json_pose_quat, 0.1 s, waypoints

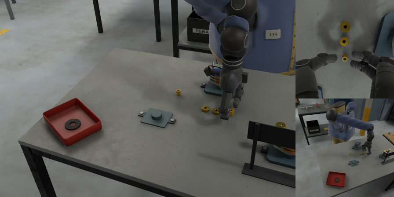R 609 -437 20, 0 1 -100, -81 59 0, 35, tips 0 -31 158, 15 27 160, -15 26 160. Base. Camera 1473 -818 773, -80 10 -59, 19 98 -8
{"arm": {"position": [0.609, -0.437, 0.020], "rotation": [0.001, -0.455, 0.891, 0.003], "gripper": 0.035, "thumb": [0.000, -0.031, 0.158], "index": [0.015, 0.027, 0.160], "middle": [-0.015, 0.026, 0.160]}, "base": [0.000, 0.000, 0.000]}

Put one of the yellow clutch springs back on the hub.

{"arm": {"position": [0.609, -0.437, 0.009], "rotation": [0.003, -0.458, 0.889, 0.003], "gripper": 0.030, "thumb": [0.000, -0.029, 0.157], "index": [0.015, 0.022, 0.159], "middle": [-0.015, 0.022, 0.159]}}
